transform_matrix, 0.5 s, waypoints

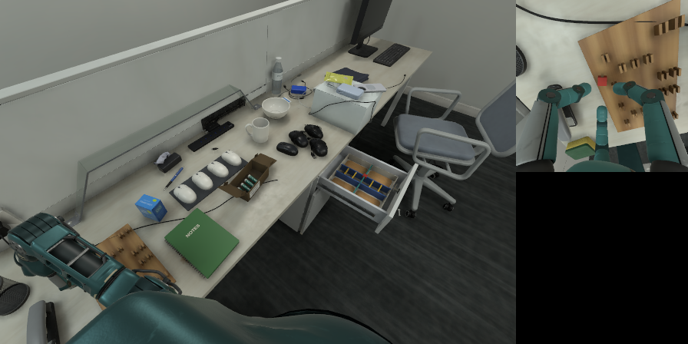R -97 559 831, 0 0 -100, 64 -77 0, 40, tips 0 -28 153, 25 14 153, -24 14 152. Base. Head 41 49. Camera 88 51 1471, 49 43 -76, 66 -75 0
matrix: 0.766 0.643 0.002 -0.097 0.643 -0.766 0.002 0.559 0.003 -0.001 -1.000 0.831; gripper: 0.040; thumb: 0.000 -0.028 0.153; index: 0.025 0.014 0.153; middle: -0.024 0.014 0.152
base: 0.000 0.000 0.000
head: 0.718 0.858

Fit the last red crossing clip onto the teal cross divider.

matrix: 0.800 0.600 0.002 -0.098 0.600 -0.800 0.000 0.556 0.001 0.001 -1.000 0.786; gripper: 0.034; thumb: 0.000 -0.026 0.153; index: 0.022 0.013 0.153; middle: -0.023 0.013 0.153
base: 0.000 0.000 0.001
